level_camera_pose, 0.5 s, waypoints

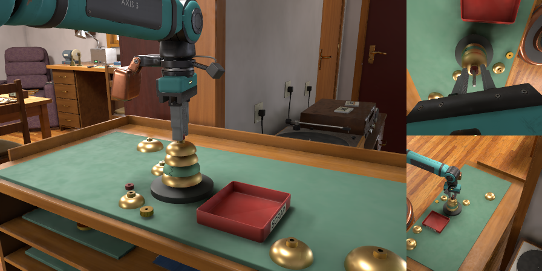R -51 199 701, 0 100 0, -26 0 -97, 28. Camera 341, 0 28 96, 100 1 0
R487550425500600500474500403028

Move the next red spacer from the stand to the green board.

R487543425500600500474500403000
